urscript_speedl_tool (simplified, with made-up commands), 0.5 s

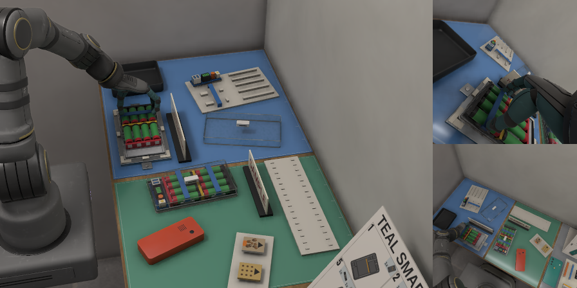R -183 999 1273, 1 100 2, 99 -1 15, 64, tips 12 1 105, 17 77 106, 4 78 105. Base. Camera 1043, 1 66 75, 100 -1 0

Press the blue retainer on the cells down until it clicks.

speedl(in_tool([-0.020, 0.027, -0.154, 0.00, 0.00, 0.00]), a=5)
rq_move(80)
set_thumb([-0.001, 0.014, 0.000])
set_index([0.000, -0.009, 0.000])
set_middle([0.000, -0.005, 0.000])
set_base([0.000, 0.000, 0.000])
